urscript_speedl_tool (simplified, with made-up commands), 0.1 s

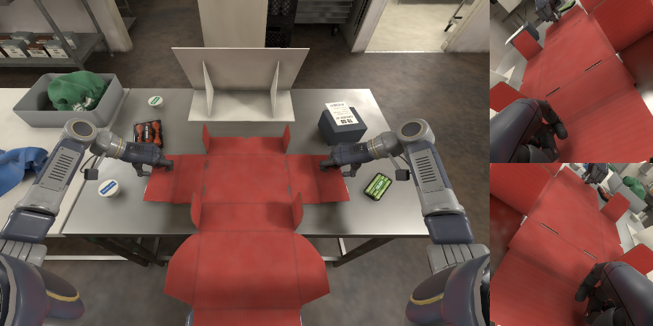R 287 596 371, -11 99 2, -98 -11 18, 30, tips 16 15 107, 16 77 108, 6 44 74, -10 40 66, -21 39 59. L -277 595 373, 12 99 2, -98 12 -17, 30, tips 16 -15 107, 16 -76 107, 6 -44 74, -10 -40 66, -21 -39 60. Base. Head 0 55. Camera 604, 0 82 57, 100 0 0

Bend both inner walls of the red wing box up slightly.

right: speedl(in_tool([0.006, 0.046, -0.071, -0.15, 0.02, 0.01]), a=5)
right: rq_move(181)
right: set_thumb([0.000, 0.000, 0.000])
right: set_index([0.000, 0.000, 0.000])
right: set_middle([0.000, 0.000, 0.000])
right: set_ring([0.000, 0.000, 0.000])
right: set_little([0.000, 0.000, 0.000])
left: speedl(in_tool([0.003, -0.044, -0.067, 0.16, 0.02, -0.01]), a=5)
left: rq_move(181)
left: set_thumb([0.000, 0.000, 0.000])
left: set_index([0.000, 0.000, 0.000])
left: set_middle([0.000, 0.000, 0.000])
left: set_ring([0.000, 0.000, 0.000])
left: set_little([0.000, 0.000, 0.000])
set_base([0.000, 0.000, 0.00])
set_head([0.00, 0.00])
